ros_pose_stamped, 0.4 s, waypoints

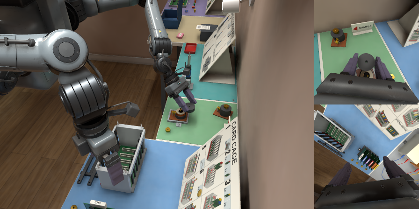R 415 -402 330, 4 1 -100, 76 -65 3, 94. L 561 115 88, 62 -33 -71, -47 -88 -1, 49. Base. Camera 625 -726 825, -18 73 -66, 98 21 -3
right_pose: {position: {x: 0.4147, y: -0.4019, z: 0.3295}, orientation: {x: 0.908, y: 0.419, z: 0.019, w: 0.006}}
right_gripper: {position: 0.0940}
left_pose: {position: {x: 0.5614, y: 0.1151, z: 0.0883}, orientation: {x: 0.896, y: -0.227, z: 0.371, w: 0.090}}
left_gripper: {position: 0.0491}
base: {forward: 0.0000, left: 0.0000, turn_left: 0.000}

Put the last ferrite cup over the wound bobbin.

right_pose: {position: {x: 0.4151, y: -0.4019, z: 0.3299}, orientation: {x: 0.908, y: 0.419, z: 0.019, w: 0.007}}
left_pose: {position: {x: 0.5233, y: 0.1222, z: 0.0910}, orientation: {x: 0.877, y: -0.289, z: 0.365, w: 0.117}}
left_gripper: {position: 0.0454}
base: {forward: 0.0000, left: 0.0011, turn_left: 0.000}
